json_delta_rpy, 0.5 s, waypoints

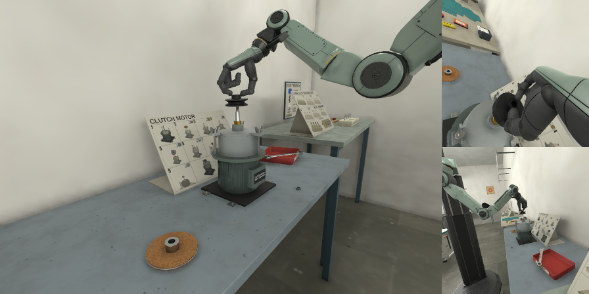R 236 623 332, -4 10 -99, -45 89 11, 13, tips 23 33 129, 23 77 131, 8 54 77, -13 50 69. Base. Camera -434 366 337, 88 42 -24, 42 -91 -4

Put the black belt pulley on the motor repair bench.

{"arm": {"position": {"x": -81.7, "y": 34.6, "z": -18.9}, "rotation": {"roll": -0.1, "pitch": 0.0, "yaw": -3.8}, "grip": 0.00, "thumb": {"thumb_x": 0.4, "thumb_y": 9.6, "thumb_z": -4.1}, "index": {"index_x": 2.1, "index_y": -11.1, "index_z": -5.3}, "middle": {"middle_x": 0.0, "middle_y": -0.2, "middle_z": 0.1}, "ring": {"ring_x": 0.0, "ring_y": 1.2, "ring_z": -2.4}}}
